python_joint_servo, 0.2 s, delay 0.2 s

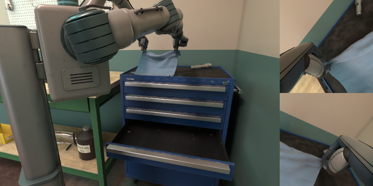R joints 106 -16 69 37 -74 -37 51, 695 256 541, 22 34 -92, 86 38 34, 0, tips 15 33 121, 18 46 118, 7 32 70, -8 29 64, -17 31 56. L joints 147 5 -37 84 39 -44 -8, 573 481 530, -10 -6 -99, -88 -47 12, 0, tips 16 -43 120, 17 -56 121, 7 -33 70, -8 -28 64, -17 -31 56. Torso joints 833. Camera -15 -597 606, 43 85 -30, 89 -46 -2
right.servo_j([1.852, -0.280, 1.197, 0.653, -1.287, -0.647, 0.892])
right.gripper.move(0.000)
right.move_thumb(0.015, 0.033, 0.121)
right.move_index(0.018, 0.046, 0.118)
right.move_middle(0.007, 0.032, 0.070)
right.move_ring(-0.008, 0.029, 0.064)
right.move_little(-0.017, 0.031, 0.056)
left.servo_j([2.565, 0.091, -0.644, 1.470, 0.687, -0.766, -0.147])
left.gripper.move(0.000)
left.move_thumb(0.016, -0.043, 0.120)
left.move_index(0.017, -0.056, 0.121)
left.move_middle(0.007, -0.033, 0.070)
left.move_ring(-0.008, -0.028, 0.064)
left.move_little(-0.017, -0.031, 0.056)
torso.move(0.833)

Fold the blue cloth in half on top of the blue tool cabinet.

right.servo_j([1.847, -0.312, 1.180, 0.604, -1.281, -0.677, 0.934])
right.move_thumb(0.019, 0.060, 0.108)
right.move_index(0.024, 0.022, 0.103)
right.move_ring(-0.009, 0.029, 0.063)
right.move_little(-0.016, 0.031, 0.057)
left.servo_j([2.537, 0.136, -0.617, 1.414, 0.680, -0.747, -0.198])
left.move_thumb(0.019, -0.066, 0.107)
left.move_index(0.022, -0.028, 0.108)
left.move_middle(0.007, -0.032, 0.071)
left.move_ring(-0.008, -0.028, 0.062)
left.move_little(-0.017, -0.031, 0.057)
